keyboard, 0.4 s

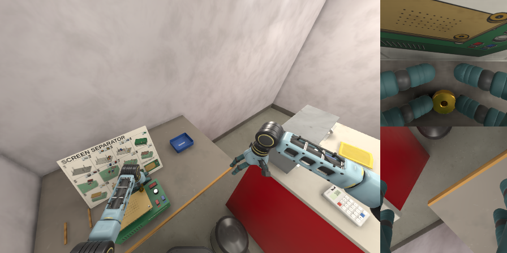R 257 522 282, 0 100 0, -100 0 0, 112, tips 19 -66 131, 19 66 131, -19 66 131, -19 -66 131. L -300 777 321, -10 98 14, 81 0 58, 15, tips 19 16 107, 19 -15 107, -19 -18 108, -19 19 108. Base. Head 0 43. Camera 776, 0 68 73, 100 0 0

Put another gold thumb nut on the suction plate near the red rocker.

L> a1 r21
